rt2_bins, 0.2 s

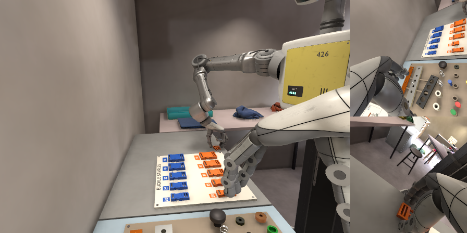R 293 -355 823, 0 0 -100, -98 21 0, 43, tips 14 20 135, 26 80 136, 7 80 136, -11 44 71. L 603 342 1066, 0 0 -100, -50 86 0, 104, tips 9 10 133, 25 -112 135, 6 -113 135, -11 -113 131. Base. Camera 789 488 1224, -29 -93 -23, -95 30 -4

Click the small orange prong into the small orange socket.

0 128 128 124 128 128 128 173 128 131 128 128 125 128 128 125 128 128 128 128 128 128 128 128 128 128 0 128 128 128 128 128 128 128 128 128 128 128 128 128 128 128
